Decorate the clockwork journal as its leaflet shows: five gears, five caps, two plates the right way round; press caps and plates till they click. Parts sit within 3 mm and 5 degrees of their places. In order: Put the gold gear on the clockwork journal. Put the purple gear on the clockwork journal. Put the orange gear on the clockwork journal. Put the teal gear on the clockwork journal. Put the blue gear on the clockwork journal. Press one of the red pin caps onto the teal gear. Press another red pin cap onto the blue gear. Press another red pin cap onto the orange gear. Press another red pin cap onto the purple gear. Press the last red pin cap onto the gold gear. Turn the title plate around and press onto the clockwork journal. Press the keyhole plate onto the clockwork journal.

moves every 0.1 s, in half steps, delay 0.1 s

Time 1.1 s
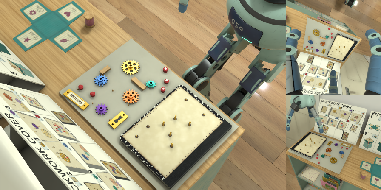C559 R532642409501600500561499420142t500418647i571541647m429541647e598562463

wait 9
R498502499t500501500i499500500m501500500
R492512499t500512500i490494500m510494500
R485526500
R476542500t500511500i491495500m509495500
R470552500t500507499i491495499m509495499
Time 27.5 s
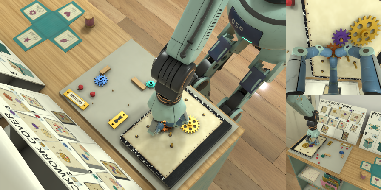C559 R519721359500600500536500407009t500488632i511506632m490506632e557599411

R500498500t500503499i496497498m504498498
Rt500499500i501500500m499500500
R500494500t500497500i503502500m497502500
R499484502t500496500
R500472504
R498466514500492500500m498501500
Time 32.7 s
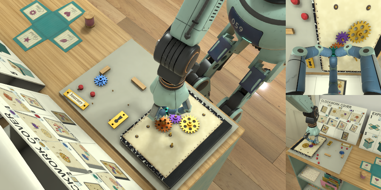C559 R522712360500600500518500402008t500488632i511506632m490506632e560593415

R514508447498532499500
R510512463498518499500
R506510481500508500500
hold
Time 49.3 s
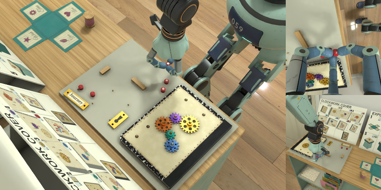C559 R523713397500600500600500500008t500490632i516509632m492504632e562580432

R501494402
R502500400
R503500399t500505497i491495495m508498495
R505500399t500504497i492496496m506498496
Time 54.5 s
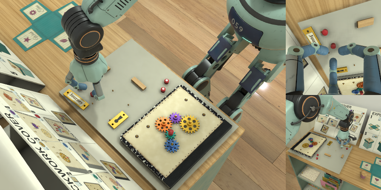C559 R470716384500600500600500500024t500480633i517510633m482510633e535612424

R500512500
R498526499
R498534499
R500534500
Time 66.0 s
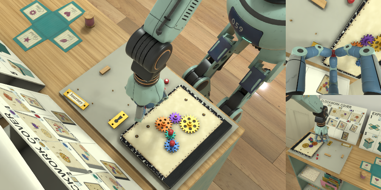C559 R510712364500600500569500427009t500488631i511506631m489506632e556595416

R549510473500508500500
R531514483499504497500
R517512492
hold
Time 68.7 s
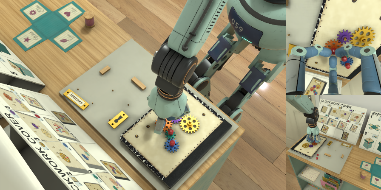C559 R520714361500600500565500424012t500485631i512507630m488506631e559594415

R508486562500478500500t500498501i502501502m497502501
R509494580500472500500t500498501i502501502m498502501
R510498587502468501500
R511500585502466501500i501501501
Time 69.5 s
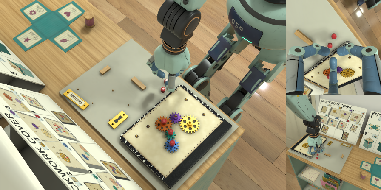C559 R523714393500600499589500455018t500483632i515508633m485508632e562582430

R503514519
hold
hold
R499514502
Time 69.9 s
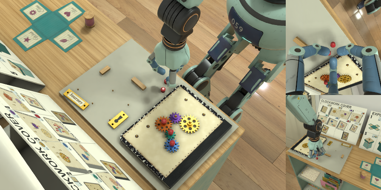C559 R523715395500600500590500457018t500483632i515508633m485508632e561582430

R498528504
R497534503
R497530501
R500522500
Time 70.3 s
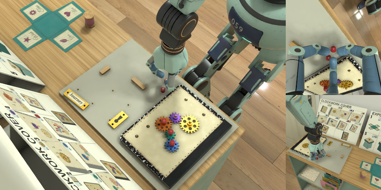C559 R523722396500600500590500457018t500483632i515508633m485508632e558586428

R502514501
R500508500
hold
R500500500
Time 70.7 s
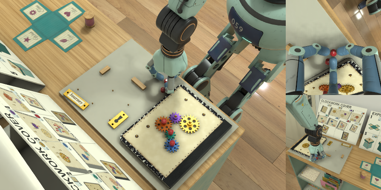C559 R523724396500600500590500457018t500483632i515508633m485508632e557587427

hold
Rt500505501i496497500m504498501
hold
R500498500t500505500i495497500m504498500
Rt500505500i495498500m505497500
R500500500t500501499i498499499m502499499
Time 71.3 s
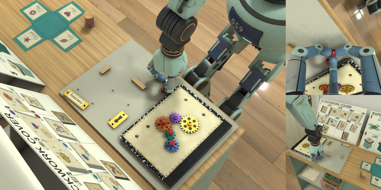C559 R523723396500600500590500457010t500488633i511506633m488507633e557587427

Rt500503497i496498496m505497496
Rt500502497
hold
Rt500503498i495498497
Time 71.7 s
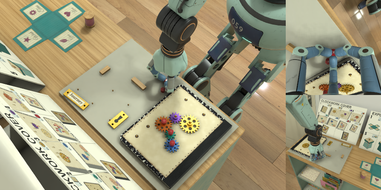C559 R523724396500600500590500457008t500488632i511506632m489506633e557587427

R500498500i495497496m506497496
R500494500t500504498i494497496
R500482500t500505497i493496495m507496495
R501472498
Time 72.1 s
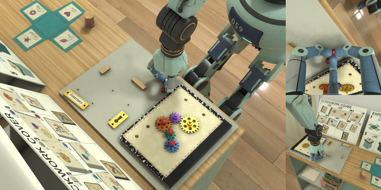C559 R523723396500600500590500457008t500488632i511506632m489506632e558586428

R501464492t500506496i492495494m509495494
R504460482
R506464457t500507496i490495493m510494493
R510472432
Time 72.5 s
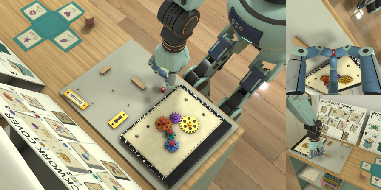C559 R524715393500600500590500457008t500488632i511506632m489506633e562582429

R513484414
R514496408
R513502416t500507495i490494492m511494491
R510506428
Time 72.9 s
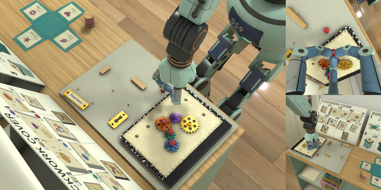C559 R526712375500600500590500457008t500488632i510506632m489506633e563587421

R508510447
R506514466
R504510482
hold
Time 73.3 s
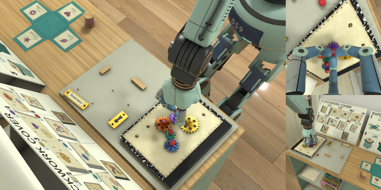C559 R528714364500600500591500457008t500488632i511506632m489506633e563591416

hold
hold
R499502502
R497504503
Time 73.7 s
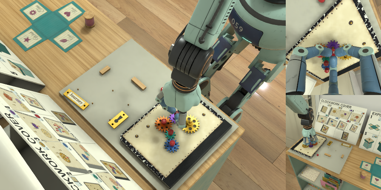C559 R528714364500600500590500457008t500488632i511506632m489506633e563591416

R497508503
R499508502
R502510501
R500510500
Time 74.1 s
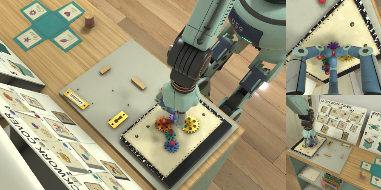C559 R528716365500600500590500457008t500488632i511506632m489506633e562591416

R500510500
R499512502
R499512502
R499516502
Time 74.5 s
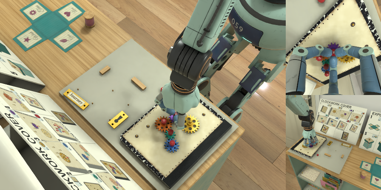C559 R528717364500600500590500457008t500488632i511506632m489507632e561592415

R499516502
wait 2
R501506503t500503498i495497497m506497497
R501498503t500500501i499500500m501500500
R499486502t500498500i502501500m498501500
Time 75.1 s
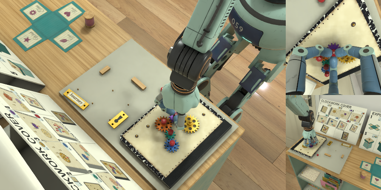C559 R528717364500600500590500457008t500488631i511506631m489507632e562592415

R499474506500502500500t500496500i503502500m497502500
R495474522500508500500
R488482543500514500500t500497500i503501500
R483490560500524500500t500498501i502501501m498501501
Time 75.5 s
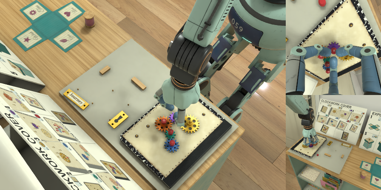C559 R527713368500600500589500454015t500485632i513508632m486508632e563588419

R480496572500530500500t500498501
R480502572501532498500
R480508566501528498500
R484516552502522501500
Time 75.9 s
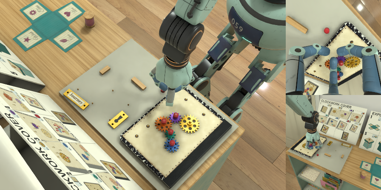C559 R522712383500600499577499436018t500483632i515508632m485509633e561584426

R490520533502514501500
R497514516
R498506504500502500500
hold
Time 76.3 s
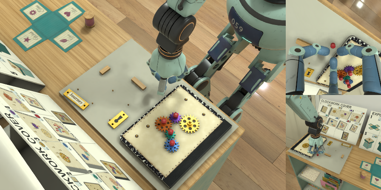C559 R521716389500600500571500429018t500483633i515508632m485509633e559585427

R500500500
R500502500
R500514500
R498526499
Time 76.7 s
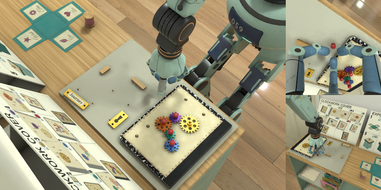C559 R521717389500600500570500429018t500483633i515508632m485509633e559586427

R498532499
R498530499
R500522500
R500512500
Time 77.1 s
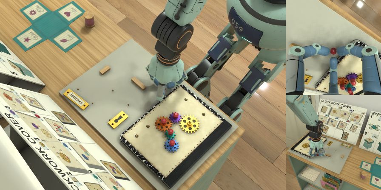C559 R520723389500600500570500429018t500483633i515508632m485509633e556589424

R500506500
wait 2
Rt500505500i496498500m504497500
R500500500
Rt500505500i496498500m504497500
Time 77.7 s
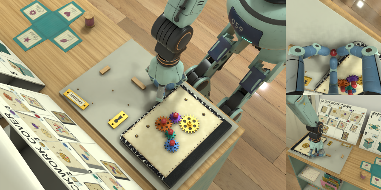C559 R520724389500600500570500429015t500485633i513508632m486508633e556589424

Rt500504500i496497500m505497500
Rt500502500i498499500m505498500
R500502500t500502498i497498497m504498497
Rt500503497i495497496m505497495
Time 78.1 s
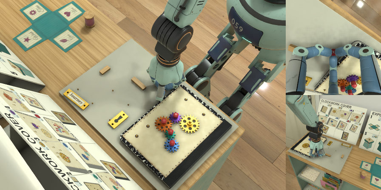C559 R520723389500600500570500429009t500488633i511506633m489506633e556589424

hold
R502500501t500502498m504498497
R500494500t500503498
R500482500m505498497
R501472498t500504498i494497496m506497496
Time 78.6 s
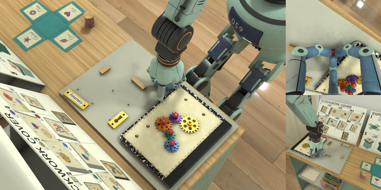C559 R520723389500600500570500429008t500488632i511506632m490506632e557588425

R505462493500502500500t500505497i493496495m506497495
R510458482500504500500m507496495
R524464460500508500500i492495494m508496494
R536474437500512500500t500506496i491495494
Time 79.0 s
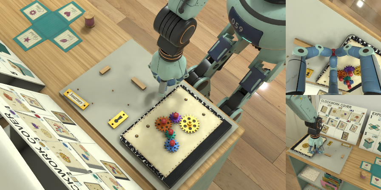C559 R522714386500600500569500427008t500488632i511506632m490506632e561584426

R545486421500514500500i490494493m509495494
R547498416500514500500t500507495i490494492m510495493
R544504423501512498500
R539504436498510499500
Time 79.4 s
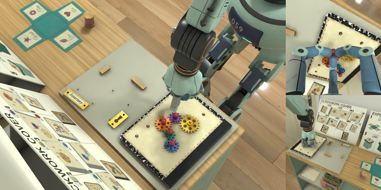C559 R532712369499600501561501421008t500488632i511506632m490506632e565587418

R529510454498508499500
R519514467
R509512484
hold
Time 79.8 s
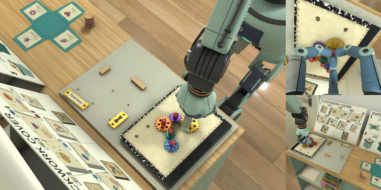C559 R537714360500600501557501418008t500488632i511506632m490506632e566590414

R500500500
hold
R500500500
R499502502
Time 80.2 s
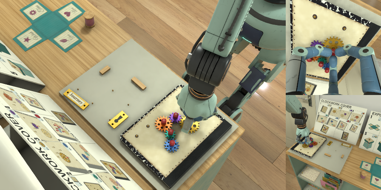C559 R537714360500600500558500418008t500488632i511506632m490506632e566590414

R497504501
R498506499
R498508499
R500510500
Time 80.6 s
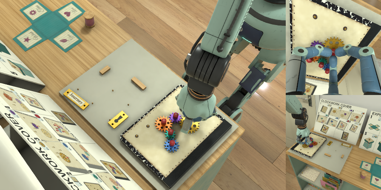C559 R537716360500600500558500418008t500488632i511506632m490506632e566591413

R500510500
R500510500
R500510500
R500514500500502500500
